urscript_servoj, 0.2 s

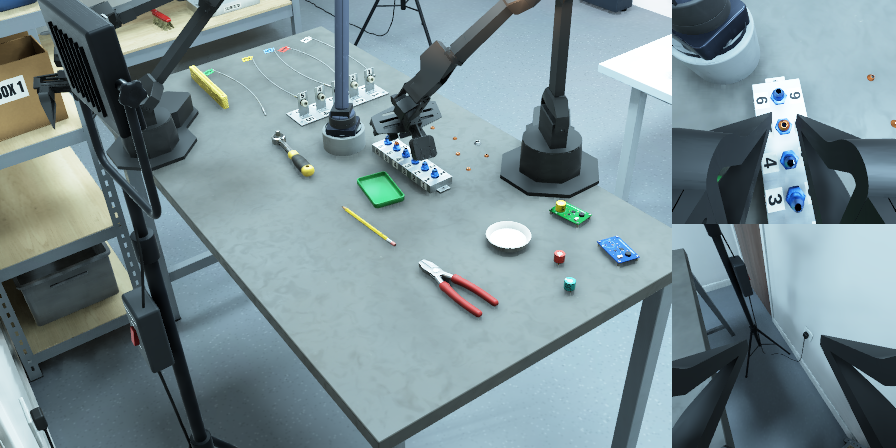R joints -48 -49 148 53 63 96, 289 -506 200, 77 21 -60, 30 -95 5, 66. L joints 73 1 131 48 48 73, 45 134 56, -48 -30 -82, -54 84 0, 22. Camera 1534 406 957, -77 -22 -60, -22 97 -8
servoj([-0.8336, -0.8632, 2.5893, 0.9263, 1.1053, 1.6687]) # right
rq_move(0) # right
servoj([1.2764, 0.0192, 2.2949, 0.8292, 0.8413, 1.2700]) # left
rq_move(170) # left

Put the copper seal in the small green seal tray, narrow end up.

servoj([1.2749, 0.0235, 2.2980, 0.8373, 0.8362, 1.2647]) # left
rq_move(168) # left
